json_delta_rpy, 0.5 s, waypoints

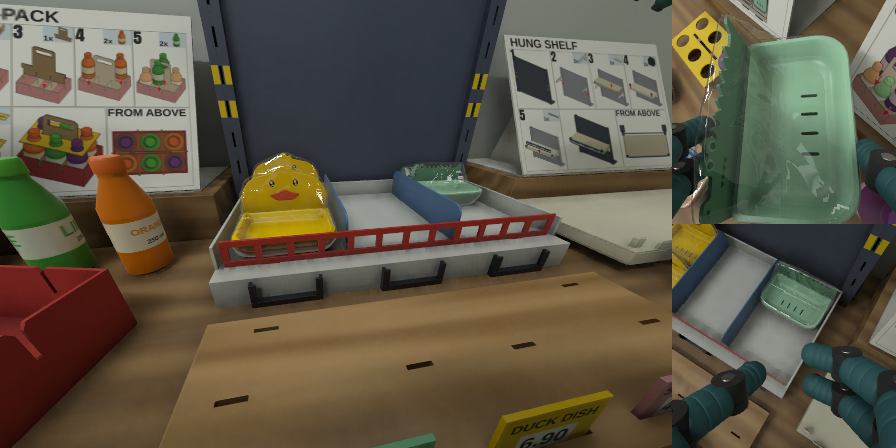R 433 -370 291, 46 32 -83, 57 -82 0, 23, tips 0 -20 145, 12 19 146, -12 20 146. L 476 526 193, 23 58 -78, 72 -64 -26, 88, tips 0 55 146, 12 -53 147, -12 -49 147. Base. Head -9 26. Camera 193 -14 174, 89 -14 -44, -15 -99 0

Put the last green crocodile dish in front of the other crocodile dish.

{"right": {"position": {"x": 0.0, "y": -0.1, "z": 0.0}, "grip": 0.19, "thumb": {"thumb_x": 0.0, "thumb_y": -0.6, "thumb_z": -0.2}, "index": {"index_x": 0.0, "index_y": 0.5, "index_z": -0.1}, "middle": {"middle_x": 0.0, "middle_y": 0.1, "middle_z": 0.0}}, "left": {"position": {"x": 4.8, "y": -196.2, "z": 0.8}, "rotation": {"roll": 0.2, "pitch": -0.1, "yaw": -32.1}, "grip": 0.58, "thumb": {"thumb_x": 0.0, "thumb_y": -25.7, "thumb_z": -1.1}, "index": {"index_x": 0.0, "index_y": 18.5, "index_z": -0.1}, "middle": {"middle_x": 0.0, "middle_y": 19.5, "middle_z": -1.1}}, "base": {"forward": 0.0, "left": 0.1, "turn_left": 0.0}}
